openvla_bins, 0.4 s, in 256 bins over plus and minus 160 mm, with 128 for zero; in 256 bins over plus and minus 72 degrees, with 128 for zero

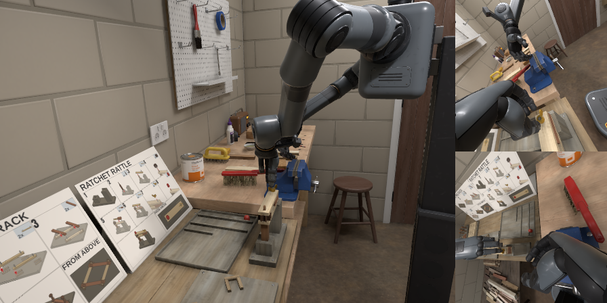R 241 -10 1167, 13 54 -83, -63 69 35, 23, tips 17 27 123, 25 67 125, 6 67 124, -14 67 121. L 143 95 1011, 5 96 27, -12 27 -96, 20, tips 16 -29 124, 25 -65 124, 6 -65 125, -13 -40 67. Base. Camera 538, -5 -96 -28

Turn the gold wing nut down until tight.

128 128 128 128 128 128 63 128 128 128 128 128 128 128 128 128 128 128 128 129 134 130 127 124 127 53 128 128 128 128 128 128 128 128 128 128 128 128 128 128 128
